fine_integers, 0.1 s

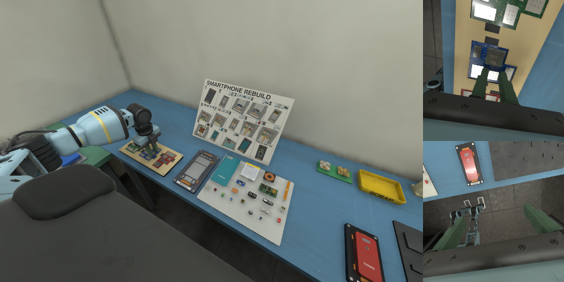R 335 -384 1141, 0 0 -100, 0 -100 0, 110. L 461 526 845, 0 0 -100, 100 -3 0, 22. Base. Head 29 43. Camera 153 40 1381, 64 35 -68, 48 -88 0
33475,-38407,114141,31382,12,27,11000,46063,52586,84508,-22527,-21821,12,2158,0,0,0,4991,7508

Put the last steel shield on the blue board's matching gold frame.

33481,-38404,114145,31383,13,28,11000,46065,52587,84608,-22521,-21810,24,3256,-14,-18,-5,4988,7508
